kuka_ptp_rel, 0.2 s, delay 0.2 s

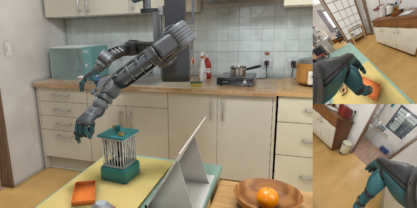R joints 91 24 -95 106 -128 81 -93, 530 7 275, 0 0 -100, 100 0 0, 96, tips 15 -12 123, 21 106 124, 4 106 125, -13 107 122. L joints 51 124 -86 113 55 -31 91, 288 706 219, 19 -9 -98, -41 -91 0, 27, tips 15 -16 124, 16 -73 125, 6 -44 74, -10 -40 66. Torso joints 387. Base. Camera -227 1867 644, 18 -96 -23, -98 -18 -3

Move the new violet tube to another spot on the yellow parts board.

L: PTP_REL {A1 2.94, A2 -2.37, A3 -5.18, A4 -6.52, A5 -2.21, A6 -2.58, A7 11.23}
L: GRIP(21.4)
